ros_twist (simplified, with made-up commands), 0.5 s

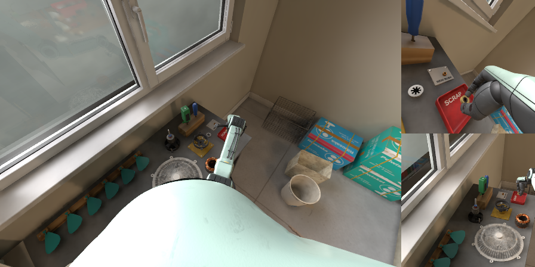R 685 -272 70, 2 0 -100, 94 -35 1, 7, tips 20 39 148, 22 75 150, 9 54 76, -13 52 67. Base. Head -8 56. Camera 101 -10 935, 56 -7 -83, -13 -99 0

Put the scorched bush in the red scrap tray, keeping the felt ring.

twist: {linear: {x: 0.002, y: -0.008, z: -0.021}, angular: {x: 0.00, y: 0.00, z: -0.05}}
gripper: {position: 0.000}
thumb: {thumb_x: 0.001, thumb_y: -0.015, thumb_z: 0.006}
index: {index_x: -0.005, index_y: 0.016, index_z: 0.006}
middle: {middle_x: 0.000, middle_y: 0.000, middle_z: 0.000}
ring: {ring_x: 0.000, ring_y: 0.000, ring_z: 0.000}
cmd_vel: {linear: {x: 0.000, y: 0.000}, angular: {z: 0.000}}
head: {pan: 0.00, tilt: 0.00}
